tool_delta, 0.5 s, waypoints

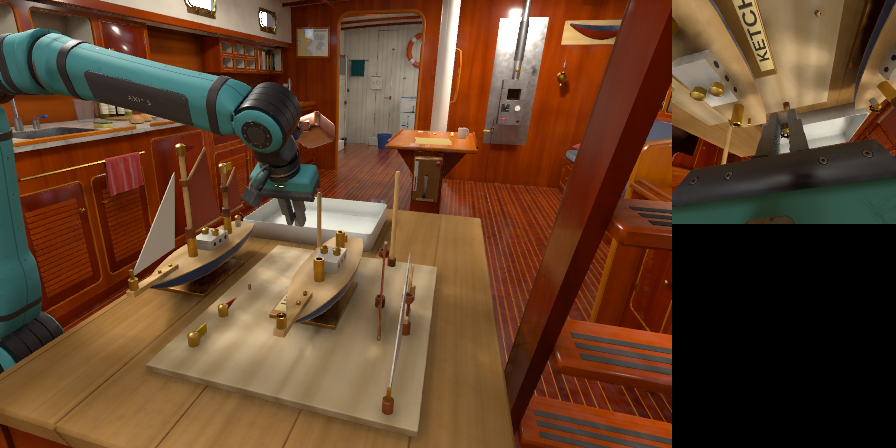R -74 255 719, 13 88 45, -96 0 28, 12. Base. Camera 1224, 1 35 94, 100 -2 0

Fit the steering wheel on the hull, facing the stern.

R456417542501501500497 B500500500
